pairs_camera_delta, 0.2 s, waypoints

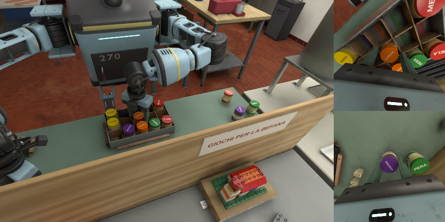R -406 219 548, -6 69 72, 90 34 -26, 44. L -119 25 759, -6 70 71, 91 33 -25, 60. Base. Camera 631, 6 -70 -72

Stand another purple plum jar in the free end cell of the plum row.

R: position x=+2 y=-14 z=-13 rotation rx=-0.1 ry=+0.1 rz=-0.1 grip=-10 | L: position x=+3 y=-11 z=-11 | base forward=+0 left=+0 turn_left=+0.0
